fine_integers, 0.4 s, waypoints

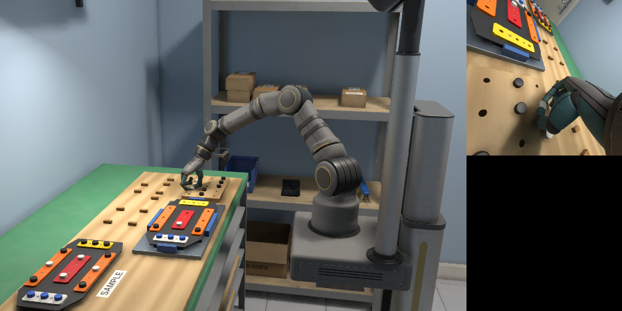R 524 -162 26, 0 0 -100, 71 70 0, 5, tips 15 26 90, 15 50 91, 5 36 61. Base. Camera 155 1283 608, 15 -94 -30, -99 -16 1
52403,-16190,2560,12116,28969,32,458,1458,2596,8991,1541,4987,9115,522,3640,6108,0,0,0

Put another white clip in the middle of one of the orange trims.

52436,-15780,5704,12115,28967,27,0,1558,3396,8691,1641,4287,8815,524,3644,5689,2,-15,0
